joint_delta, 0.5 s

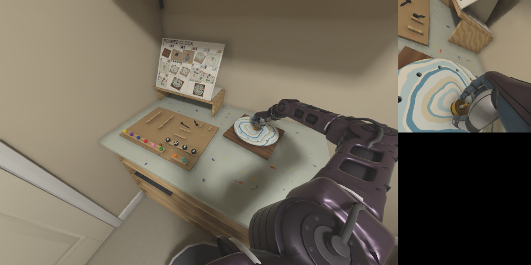R joints 99 95 -113 74 101 -40 -13, 392 -602 62, 0 1 -100, 97 -22 0, 17, tips 11 19 104, 16 59 105, 6 38 58, -9 35 52, -18 34 47. Torso joints 604. Base. Head -34 44. Camera 118 -50 530, 60 -40 -69, -56 -83 0

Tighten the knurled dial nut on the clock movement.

R500500500500500500500483t497520499i504481497m500500499r500500500l500500500 B500500500
